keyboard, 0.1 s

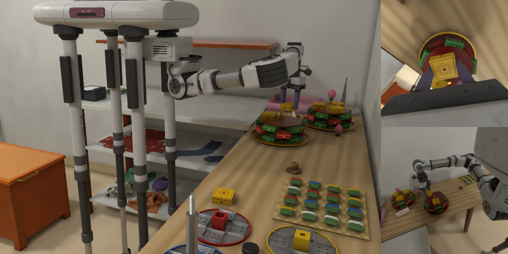R 418 340 1393, 1 100 0, 59 0 -81, 54. Base. Camera 479, 0 30 95, 100 -1 0

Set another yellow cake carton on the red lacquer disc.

> d1 f3 s1 x1
